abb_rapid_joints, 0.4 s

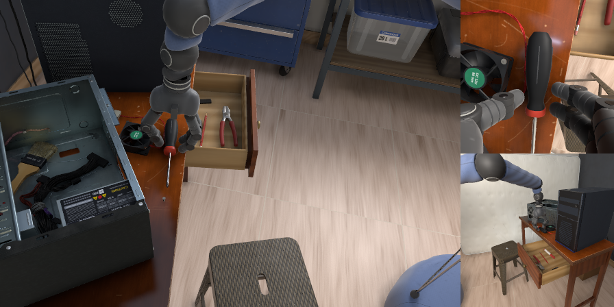R joints 116 72 -129 83 -73 6 -49, 707 -775 711, 8 -4 -100, -85 52 -9, 36, tips 0 -30 177, 15 29 178, -15 29 178. Torso joints 490. Camera 1034 -144 1470, -42 -51 -75, -82 56 8
MoveAbsJ [116.3,72.4,-129.2,83.3,-72.8,5.9,-48.6], vmax, fine, tool0;
g_MoveTo 36.1;
Set_thumb [0.0,-29.8,176.5];
Set_index [15.2,28.8,178.0];
Set_middle [-15.2,28.8,178.0];
Set_torso [490.3];

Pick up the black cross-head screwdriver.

MoveAbsJ [115.4,72.3,-129.2,83.1,-72.0,5.8,-48.6], vmax, fine, tool0;
g_MoveTo 35.6;
Set_thumb [0.0,-29.6,176.2];
Set_index [15.2,28.8,177.6];
Set_middle [-15.2,28.8,177.6];
